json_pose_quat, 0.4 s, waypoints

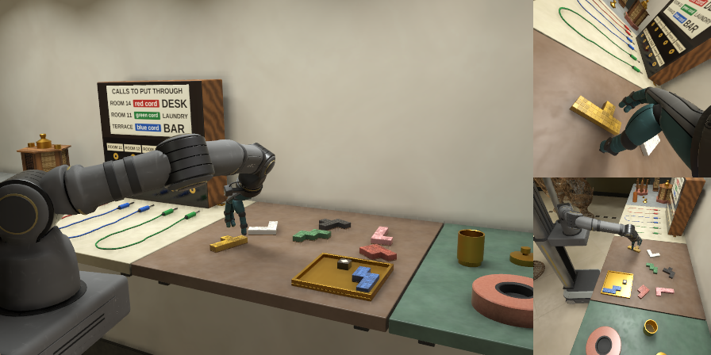R 561 -174 913, 0 -1 -100, 70 72 0, 63, tips 13 1 105, 20 77 105, 6 77 105. Base. Camera -571 -601 1302, 93 28 -21, 29 -96 -3
{"arm": {"position": [0.561, -0.174, 0.913], "rotation": [0.002, 0.377, 0.926, -0.002], "gripper": 0.063, "thumb": [0.013, 0.001, 0.105], "index": [0.020, 0.077, 0.105], "middle": [0.006, 0.077, 0.105]}, "base": [0.000, 0.000, 0.000]}

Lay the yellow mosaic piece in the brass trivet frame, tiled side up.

{"arm": {"position": [0.574, -0.147, 0.902], "rotation": [-0.001, 0.282, 0.959, -0.001], "gripper": 0.064, "thumb": [0.013, 0.002, 0.105]}}
